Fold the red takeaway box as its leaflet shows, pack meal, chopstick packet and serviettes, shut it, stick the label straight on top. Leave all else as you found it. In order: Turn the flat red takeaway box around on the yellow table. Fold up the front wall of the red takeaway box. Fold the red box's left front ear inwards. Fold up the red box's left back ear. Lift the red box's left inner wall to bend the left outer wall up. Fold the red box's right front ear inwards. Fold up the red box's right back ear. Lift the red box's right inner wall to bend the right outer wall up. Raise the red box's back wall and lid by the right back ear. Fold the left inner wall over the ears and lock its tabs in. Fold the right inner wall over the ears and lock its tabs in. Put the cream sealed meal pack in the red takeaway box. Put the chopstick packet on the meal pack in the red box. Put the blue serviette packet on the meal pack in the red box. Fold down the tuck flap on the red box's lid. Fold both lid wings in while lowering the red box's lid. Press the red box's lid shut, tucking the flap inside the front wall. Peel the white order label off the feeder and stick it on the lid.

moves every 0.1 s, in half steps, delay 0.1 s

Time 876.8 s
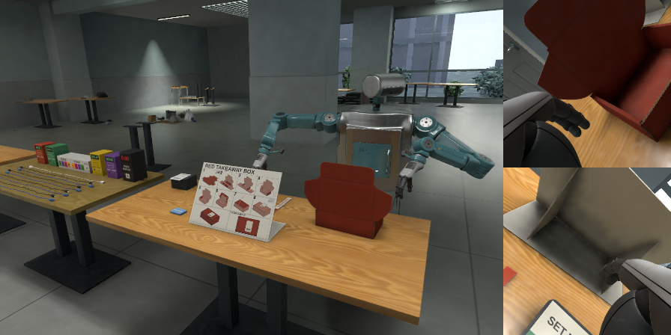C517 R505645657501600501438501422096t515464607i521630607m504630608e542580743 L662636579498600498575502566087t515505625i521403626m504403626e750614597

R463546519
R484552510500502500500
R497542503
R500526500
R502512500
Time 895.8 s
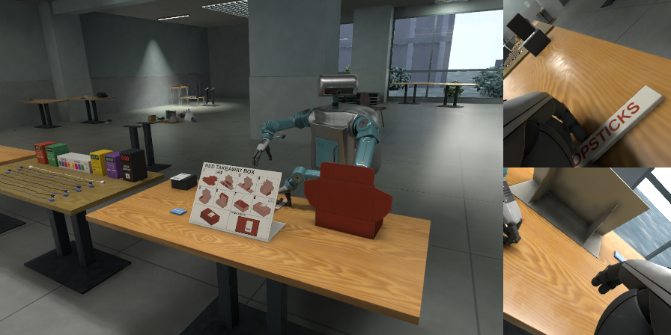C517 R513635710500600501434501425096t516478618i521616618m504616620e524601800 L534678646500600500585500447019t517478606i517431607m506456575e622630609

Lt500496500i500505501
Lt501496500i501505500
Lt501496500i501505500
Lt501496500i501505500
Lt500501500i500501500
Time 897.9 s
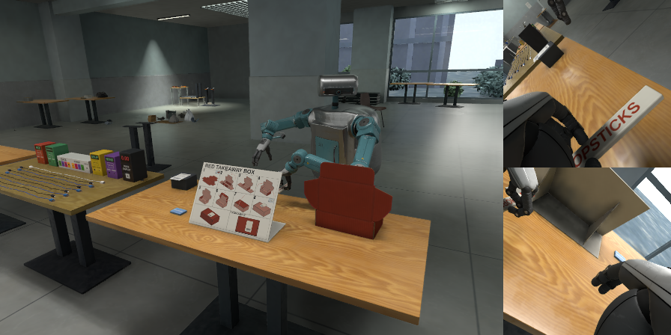C517 R513635710500600501434501425096t516478618i521616618m504616620e524601800 L534653645500600500585500447010t518471607i518437608m506456563e618623604

L526444481500480500500
L536464471500470500500
L543476465502464500500
L547482462502462500500e551488473
L548484462500462500500
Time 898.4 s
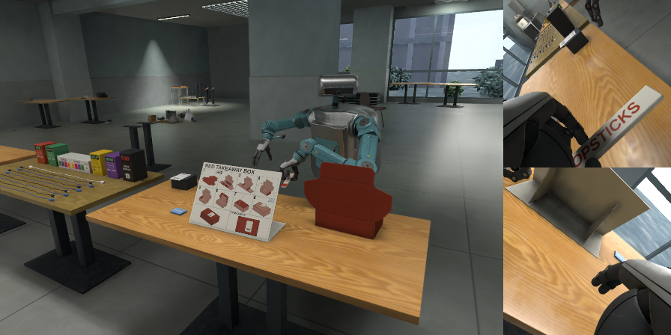C517 R513635710501600501434501425096t516478618i521616618m504616620e524601800 L543641639500600501595500469010t518471607i518437608m506455562e624618599

L548486462500462498500
L547484464500462498500
L545484465500462500500
L543484465500466500500
L533488474500474498500
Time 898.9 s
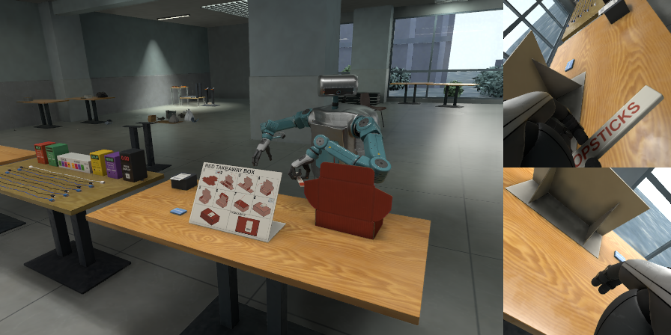C517 R513635710500600501434501425096t516478618i521616618m504616620e524601800 L555637629500600501600500504010t518471607i518437608m506455562e637615593

L521492483500482498500
L510498491
hold
L500500500498500500500
hold
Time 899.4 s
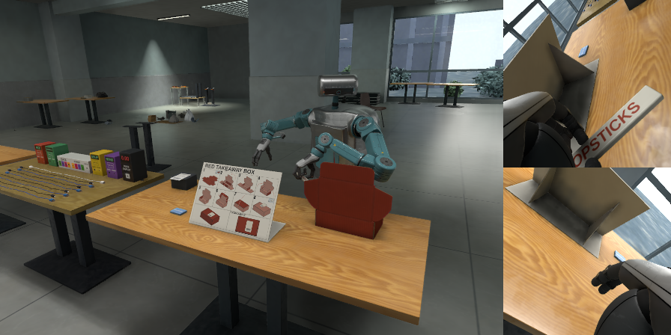C517 R513635710500600501434501425096t516478618i521616618m504616620e524601800 L560635625501600501599499515010t518471607i518437608m506455562e641613592

L500500502500500500500
L500500500
B501497503
B504491508
B508483513
B511476518
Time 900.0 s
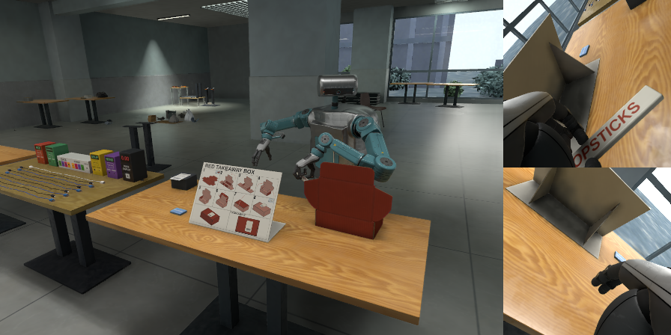C517 R512635709500600501435501424096t516478618i521616618m504616620e522601799 L559635626500600500599500516010t518471607i518437608m506455562e641613593

B514470524
B517464529
B520459533
B523454537
B525450541
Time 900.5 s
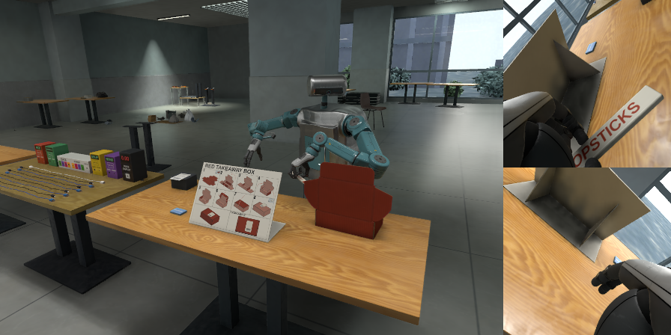C517 R498635708500600501442501418096t516478618i521616618m504616620e499601799 L553635630500600500597500525010t518471607i518437608m506455562e638613605

B527446544
B529443546
B530440548
Lt498497498 B531438550
B531438551
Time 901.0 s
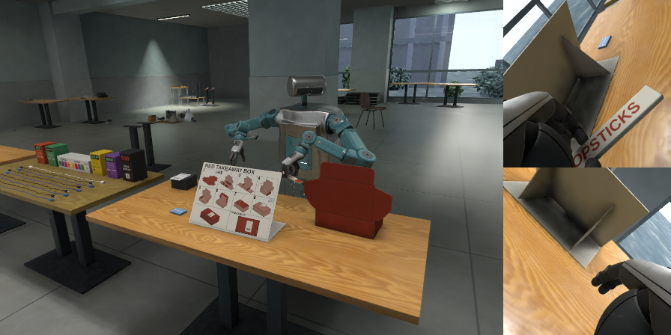C517 R473635703500600501457501410096t516478618i521616618m504616620e460601792 L541635635500600500591500542010t518471607i518437608m506455562e629613625

B532438551
B532437551
B531438550
B530440548
B529443546
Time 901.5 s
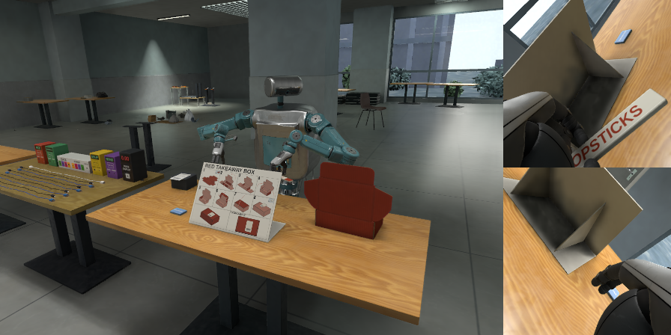C517 R447635692500600501476501403096t516478618i521616618m504616620e416601777 L527635638500600500581500558010t516471607i518437608m506455562e615613646

B527446544
B525450541
B522454537
B520459533
B517465529
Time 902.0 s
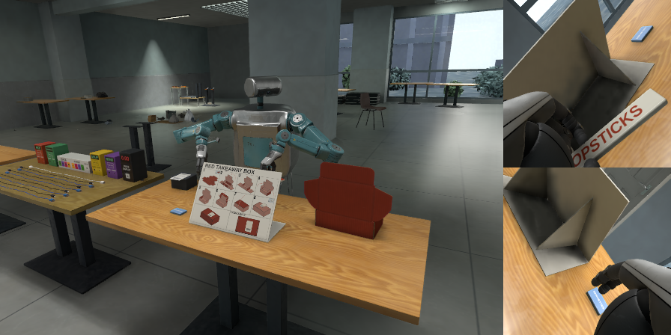C517 R427635679500600501492501400096t516478618i521616618m504616620e383601758 L515635639500600500570500571010t516471607i518437608m506455562e601613661

B514471524
B511476519
B508483513
B505490508
hold
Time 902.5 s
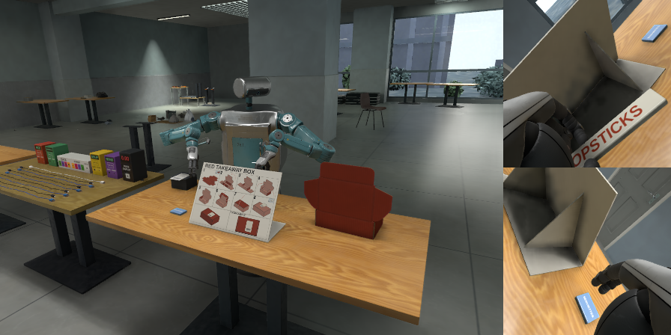C517 R418635670500600501500501400096t516478618i521616618m504616620e367601745 L509635638500600500564500577010t516471607i518437608m506455562e592613667

hold
hold
Lt500497498i501508496
hold
hold
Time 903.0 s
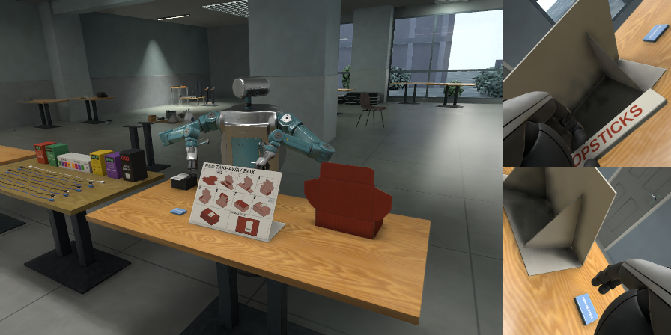C517 R418635670500600501501501400096t516478618i521616618m504616620e366601745 L509635638500600500564500577010t516471607i518437608m506455562e592613668

R493502487500504500500t500503501i500496502m500496502
R483508473500510500500t500509504i500491505m500491505
R472514451500520500500t500511505i500488506m500488505
R463518433500528500500i500489505m500488503
R456520420500532500500t500508503i500490502m500490501
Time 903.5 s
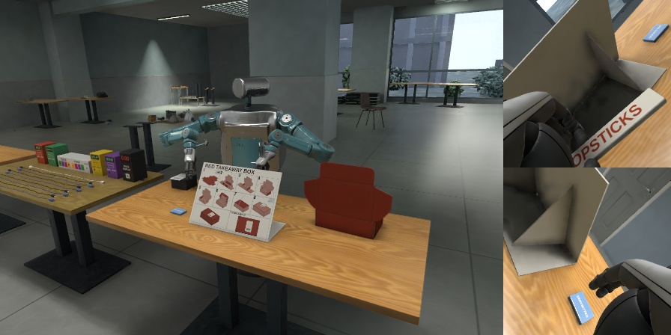C517 R414636664500600501493501400096t515485621i521608623m504608624e368602742 L509635638500600500564500577010t517471607i518437608m506455562e592613668

R451520417499532502500t500507502
R451520415499534502500t500506501i500497500
R451522415499534502500t500498500i500498501m500498500
R453524417498534500500t500501500i500500501m500499500e532504445
R457528424498530500500
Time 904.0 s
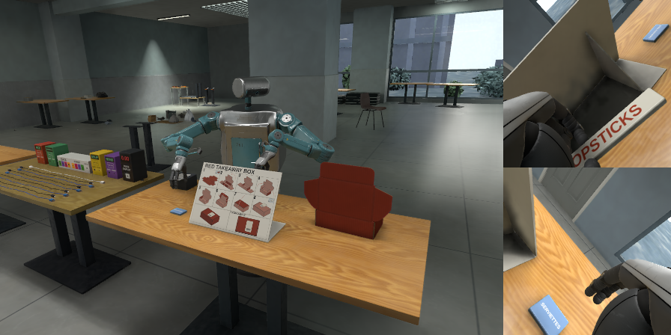C517 R402642643500600502464501407088t515494624i521598625m504598625e375607728 L509635638500600500564500577010t517471607i518437608m506455562e592613668

R466540442499522502500i500500499
R479554464499514502500
R490564484498508500500
R497566497i500501500
R498552500
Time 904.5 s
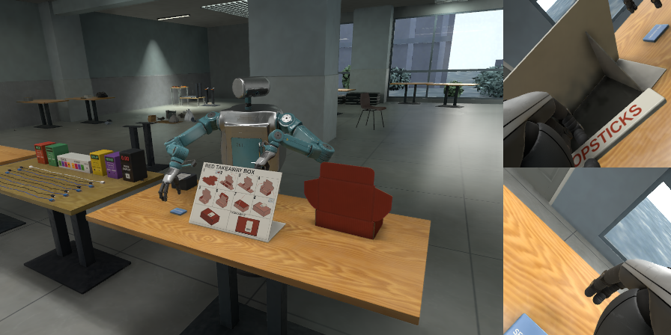C517 R395654630500600501448501415086t516496625i521597625m504597625e382610719 L509635638500600500564500577010t517471607i518437608m506455562e592613667

R500534500
R500518500
hold
R500500500
hold
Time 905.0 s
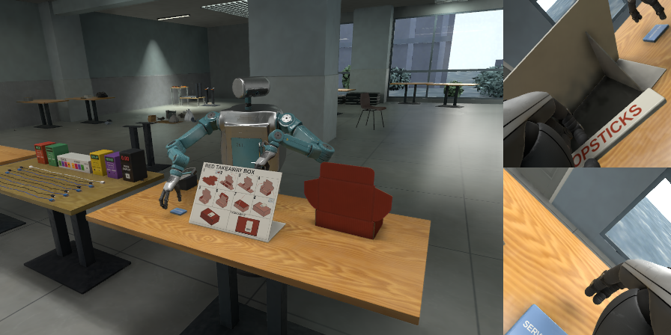C517 R394662630500600501448501415087t515496624i521598625m504597625e383614720 L509635638500600500564500577010t517471607i518437608m506455562e592613668

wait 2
R511506504t500505500i500495500m500495500
R521512509t500510500
R528524512500502500500t500506500i500495500m500495500
R526534512t499504500i500495500m500495500 Lt501498499
R516540508t499500500i500499500m500499500e507512503
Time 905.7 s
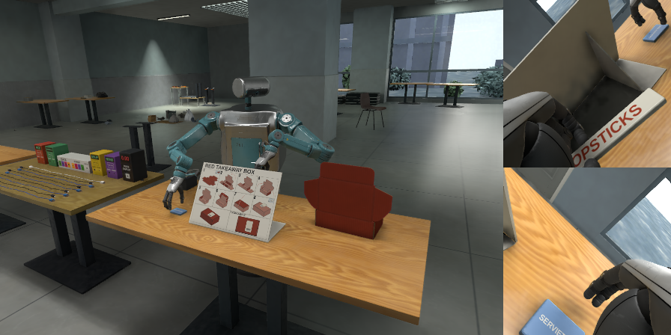C517 R399666631500600501447501415073t516503625i521592625m504592625e384615721 L509635638500600500564500577010t517471607i518437608m506455562e592613668

R507540504t500504500i500497500m500499500
R500532500t500501500m500498500
R500522500t500501500m500499500
Rt500505500i500496500m500497500
Rt500501500i500499500m500499500
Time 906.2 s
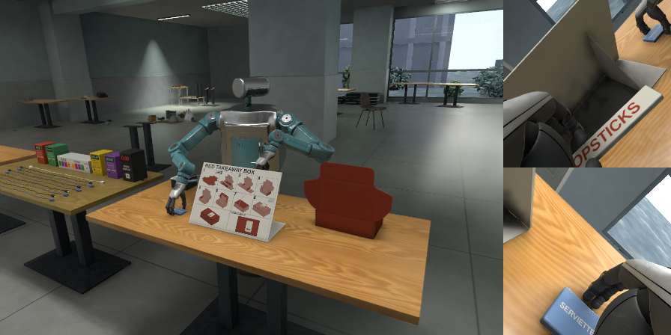C517 R400673632500600500447500415068t515506625i521589625m504589625e386618721 L509635638500600500564500577011t518472607i518437608m506455562e592613668

Rt500504500i500496500m500498500
Rt500498500i500501500
Rt500501500i500497500m500497500
R500504502t500507500i500492500m500492500
Rt500511500i500488500m500488500
Rt500511500i500489500m500488500 Lt499497498
Rt500504500i500495500m500495500
Rt500503500i500496500m500496500
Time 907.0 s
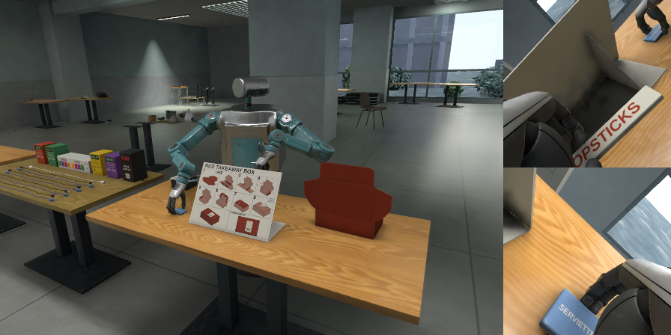C517 R400673632500600500447500415047t515515625i521577625m504577625e386618721 L509635638500600500564500577011t518472607i518437608m506455562e592613668

Rt500504499
Rm500498500
Rt500502500i500498500
Rt500506499i500495499m500498499
Rt501510499i500493499m500496499
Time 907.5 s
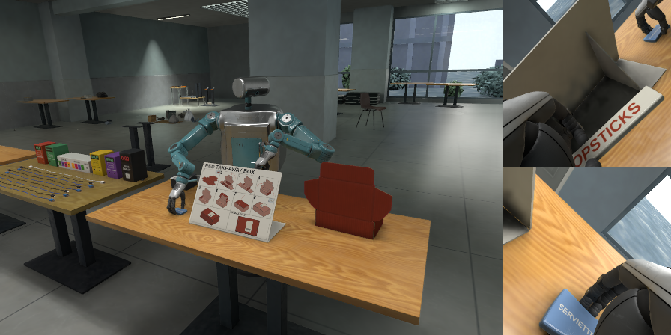C517 R400673632500600500447500415043t515517624i521575626m504575625e386618721 L509635638500600500564500577011t518472607i518437608m506455562e592613668

Rt501511498i500492498
Ri500493499m500496500
Rt500508499
Rt500505500
Rt500503500i500497500m500498500
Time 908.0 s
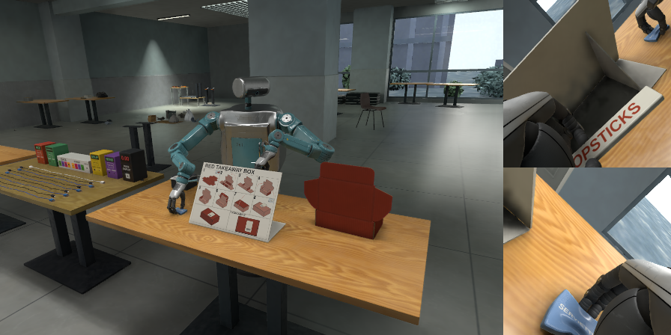C517 R400673632500600500447500415032t516524623i521570625m504571625e386619721 L509635638500600500564500577011t518472607i518437608m506455562e592613668

Rt500501500i500498500
hold
Rt499500500
Ri500499500
Rt500499500
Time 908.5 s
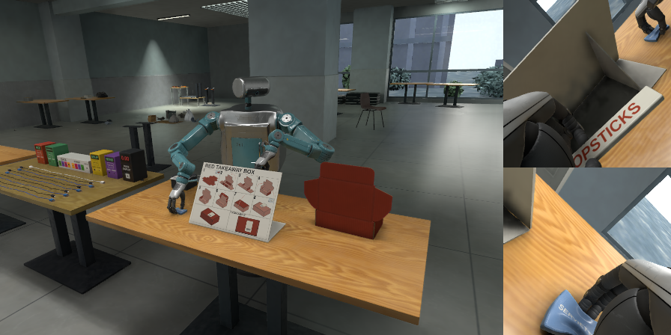C517 R400673632500600500447500415032t515523624i521570625m504571625e386618721 L509635638500600500564500577011t518472607i518437608m506455562e592613668

R500498500
R500492500
R500478500
R500462500
R500440500i500500501
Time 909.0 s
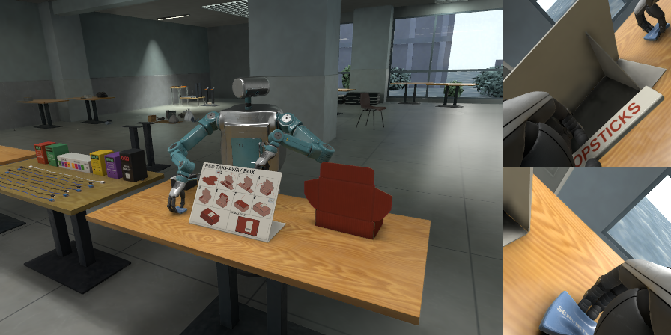C517 R400670632500600501447500415033t515521624i521570625m504570625e386618721 L509635638500600500564500577011t518472607i518437608m506455562e592613668

R500424498
R500410500
R503404505500498500500i500499499e482458492
R512418526502490500500
R521436546502480500500
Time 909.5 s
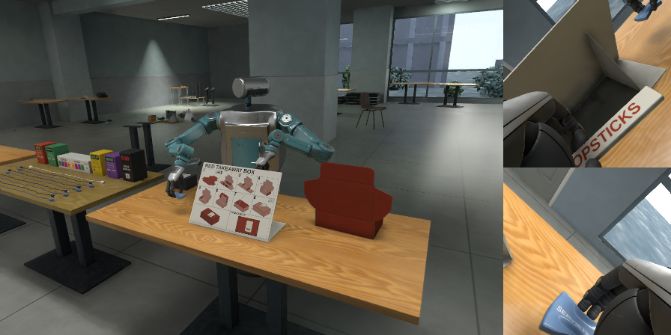C517 R401649633500600500448500414033t515521624i521570625m504570625e382610720 L509635638500600500564500577011t518472607i518437608m506455562e592613668

R531456569500470500500
R537470586500464500500 Lt498497498
R541480593502462500500
R541482595502460500500
R541480593501460498500e466478566
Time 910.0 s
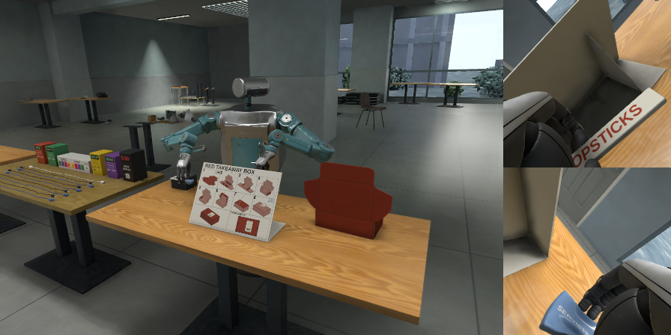C517 R410639653499600500475500403033t515521624i521570625m504570625e373606732 L509635638500600500564500577010t517471607i518437608m506455562e592613668

R539482587501464498500e471474558
R530486567502472500500
R520492542502482500500
R509496520501490498500
hold
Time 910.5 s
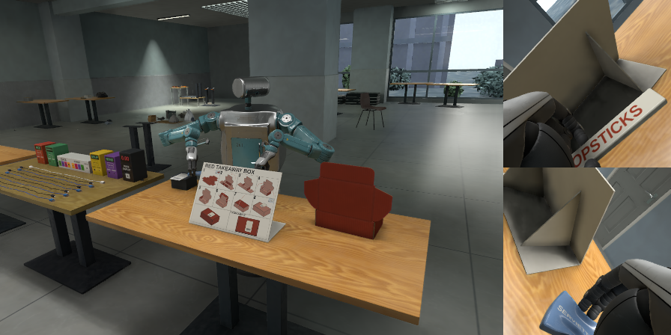C517 R417635671499600500500500400033t515521624i521570625m504570625e366601745 L509635638500600500564500577010t516471607i518437608m506455562e592613667

R500500502
hold
hold
B499503499
B499509498
B498515497
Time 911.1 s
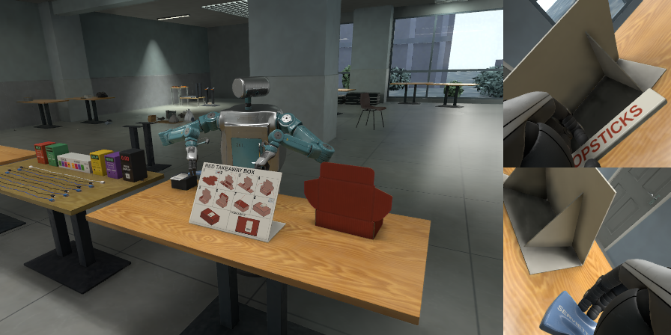C517 R418635671500600501501501400033t515521624i521570625m504570625e366601746 L509635638500600500564499577010t516471607i518437608m506455562e592613667

B497521496
R502500500 B496527495
B495532494
B494537493
B494543491
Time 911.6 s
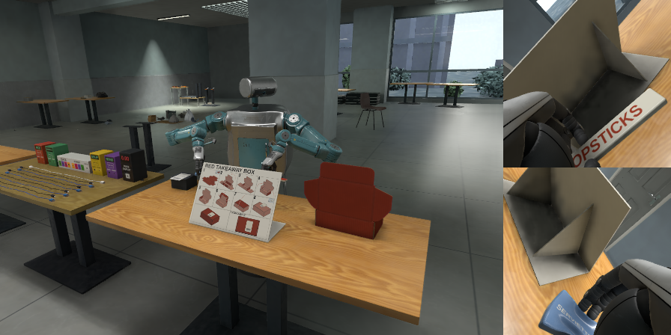C517 R429635670500600501499501400033t515521624i521570625m504570625e378601746 L519635636500600500565499576010t516471607i518437608m506455562e603613663

B493548490
B493552490
B492555489
B492559488
B491562488
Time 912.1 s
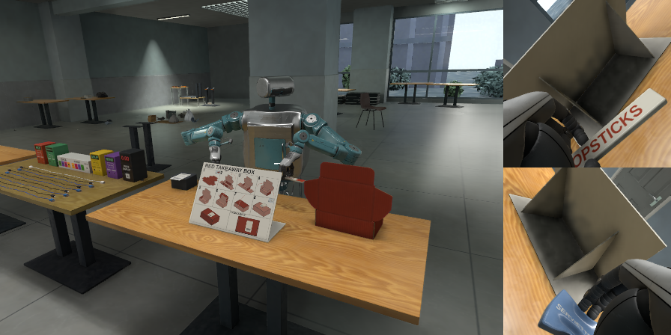C517 R452635667500600501495501400033t515521624i521570625m504570625e405601745 L541635629500600500568500573010t516471607i518437608m506455562e626613654

B491565487
B490568486
B490570486
B490571486
B490571486
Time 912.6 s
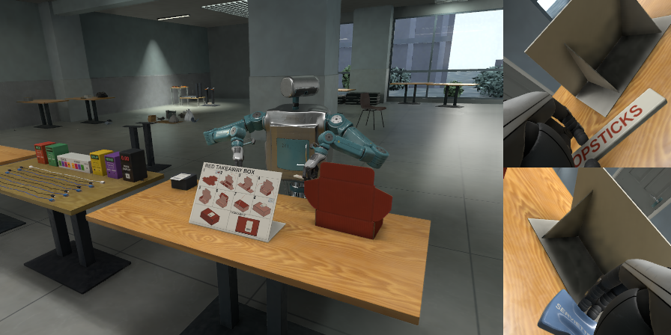C517 R483635662500600501490501400033t515521624i521570625m504570625e440601742 L570635620500600500572500570010t516471607i518437608m506455562e656613640

B490571486
B490571486
B491571486
B491570486
B490568486
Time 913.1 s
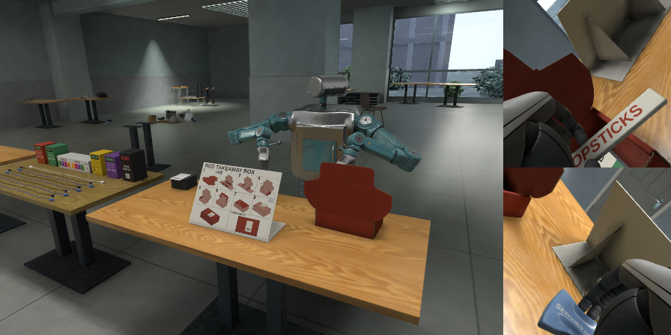C517 R517635655500600501485501401033t515521624i521570625m504570625e478601737 L601635608500600500575500566010t516471607i518437608m506455562e688613623

B490565487
B491562488
B492559488
B492556489
B493552490
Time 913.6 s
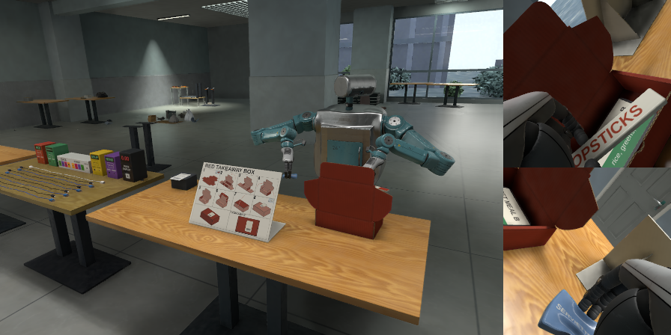C517 R547635647500600501480501402033t515521624i521570625m504570625e512601731 L629635595500600500578500562010t516471607i518437608m506455562e716613607

B493547491
B494543491
B495538492
B495532493
B496526495
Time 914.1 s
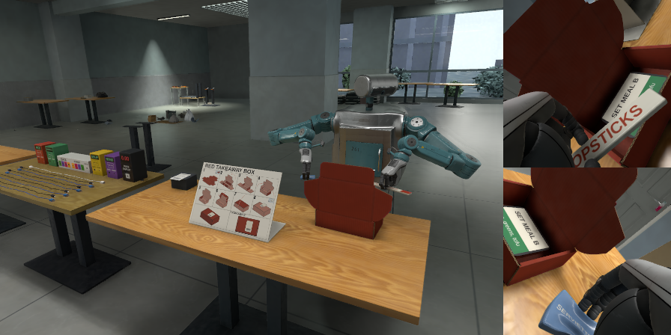C517 R568635640500600501476501403033t515521624i521570625m504570625e536601725 L648635586500600500581500559010t516471607i518437608m506455562e735613594

B497521496
B498515497
B499509498
hold
hold
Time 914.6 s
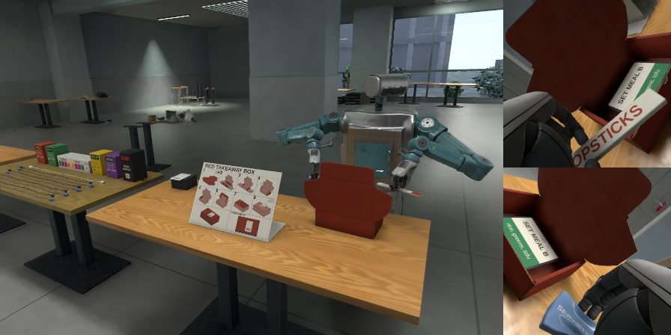C517 R576635637500600501475501403033t515521624i521570625m504570625e545601722 L656635581500600500581500558010t516471607i518437608m506455562e743613588

hold
hold
L498500500
L486500501500496500500
L468500504500492500500
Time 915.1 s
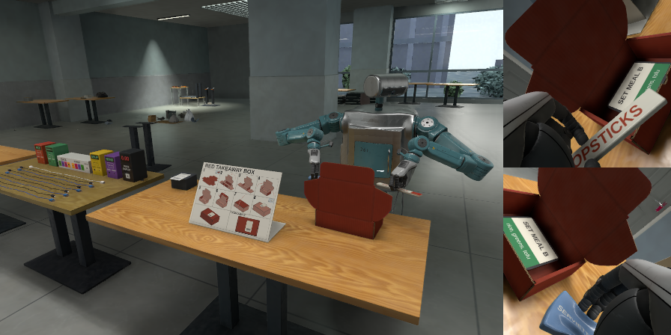C517 R576635637500600501475501403033t515521624i521570625m504570625e545601722 L655635582500600500581500558010t516471607i518437608m506455562e743613588

L442502508500488500500
L420504511500482500500
L404502513500478500500
L400502513498478500500
L398502514498478500500
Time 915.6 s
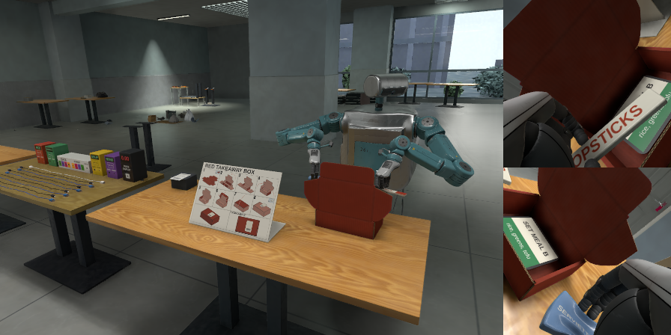C517 R576635637500600501475501403033t515521624i521570625m504570625e545601722 L636636584500600501572499570010t516471607i518437608m506455562e722618586

L400504513500478500500
L402506511498478500500
L409510505497480503500
L424524493491486506500
L440540479486492511500e475504514
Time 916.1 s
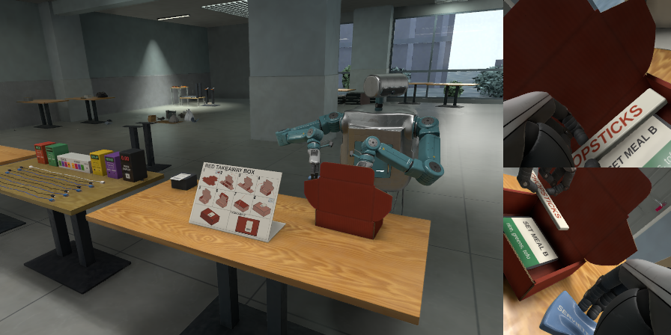C517 R576635637500600501475501403033t515521624i521570625m504570625e545601722 L611638586500600499557501582010t516471607i518437608m506455562e693618591

L458556471484496512500
L474566469484500512500
L487574480490502509500
L495576489
L499574496499500502500
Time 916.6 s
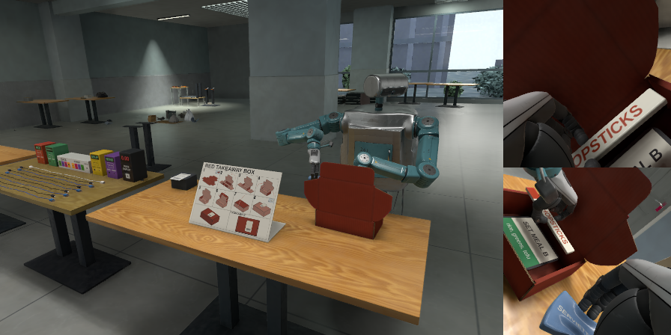C517 R576635637500600501475501403033t515521624i521570625m504570625e545601722 L602654580492599488555514583010t516471607i518437608m506455562e690623595

L502570500
L502556501
L500542500e503510505
L500524500
L500512500
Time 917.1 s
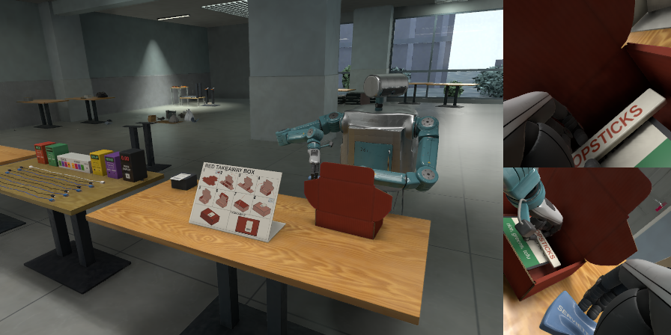C517 R576635637500600501475501403033t515521624i521570625m504570625e545601722 L602669580492599488554515583010t516471607i518437608m506455562e693629599

L500506500
hold
hold
Lt500498499i501506497
Lt500499500i500502499
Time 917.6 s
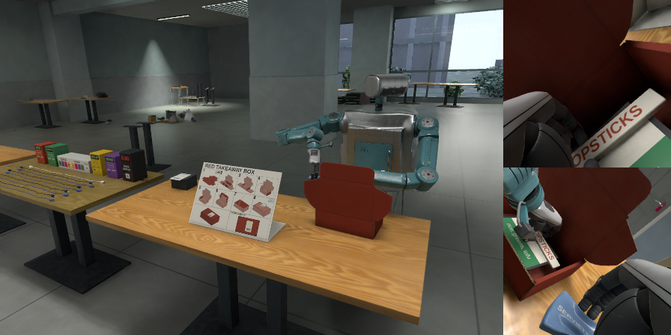C517 R576635637500600501475501403033t515521624i521570625m504570625e545601722 L602669580491599488554515583010t516471607i518437608m506455562e693629599

Lt500501500i500499500
Lt500502500i500499500
Lt500503501i500498500
Lt500504501i500498500
Lt499507501i499494500m500500502
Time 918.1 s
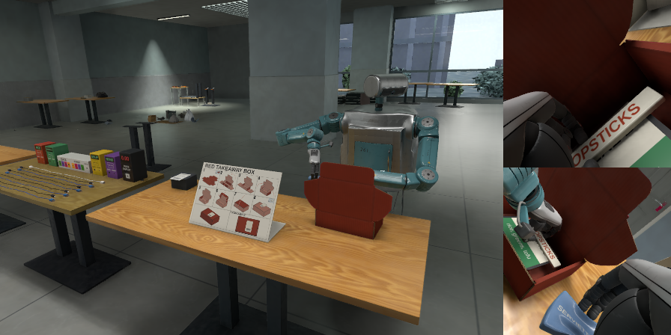C517 R576635637500600501475501403033t515521624i521570625m504570625e545601722 L602669580491599488554515583013t516472606i517434608m506455562e693629599

Lt500509501i499494499m500501506
Lt500509501i499496499m500501508
L502504501t501507501m500501507
Lm500500506
hold
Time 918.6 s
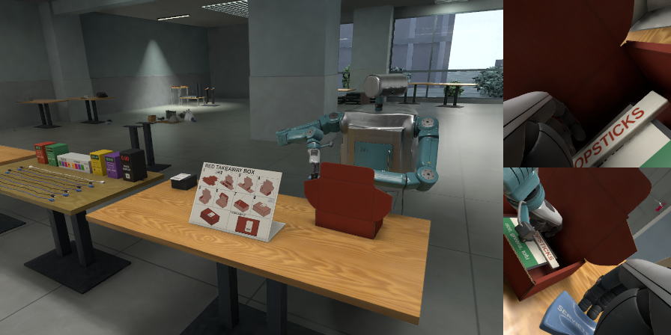C517 R576635637500600501475501403033t515521624i521570625m504570625e545601722 L602669580491599488554515583022t516479606i517428607m506457571e693629599

L502504501t502503501
L502496501m500500501
L500484502t502502501
L500464500
L500444500t499497499
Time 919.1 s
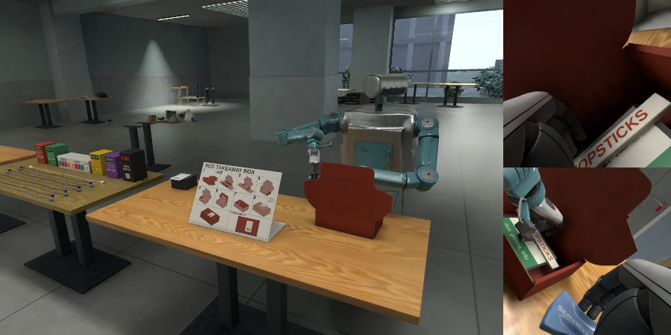C517 R576635637500600501475501403033t515521624i521570625m504570625e545601722 L602667580491599488554515583025t518482607i517428607m506457574e693628598

L500426498t499496499
R501500498 L502414500e489466478
R509500487500502500500 L515414501501504498500e500464473
R518500471500506500500 L535426500501508498500e520472473
R533502447500510500500 L564450499503512495500e551486471
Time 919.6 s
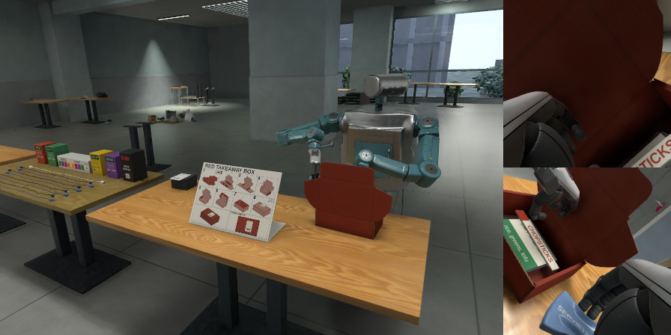C517 R577635635500600501474501403033t515521624i521570625m504570625e545602721 L604646580492599488556515582021t517478606i517428607m506457574e691622593

R546504427500514500500 L586470500507516494500e577494471
R556504415500516502500 L599482501507520494500e594494473
R557502412500518502500 L605486502506522492500
R559502412500518500500 L605486502508522492500
R557502412498516500500 L605486502508520492500
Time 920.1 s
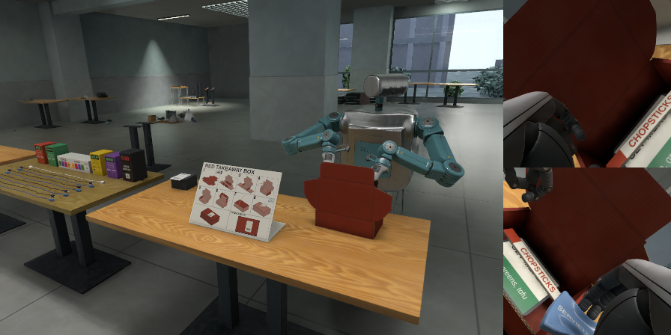C517 R590636615500600502461501408033t515521624i521570625m504570625e552608694 L628639580495600493569508572021t517478606i517428607m506457574e712619586

R557502410498516500500 L603486502509520494500
R556504415500516500500 L597488502507520494500
R550508424500516500500e562490425 L578490500507516494500
R536518442502514500500 L556492501505512495500
R509534475507508494500 L529496501
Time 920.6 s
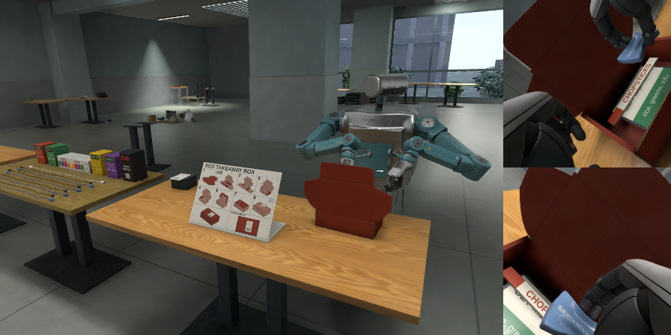C517 R604637593500600502448502415033t515521624i521570625m504570625e569608669 L652636581499600500580501559021t517478606i517428607m506457574e739612586

R485552508512504491500
R476566522510502491500
R480572521507500494500
R489574513505500497500
R495572505
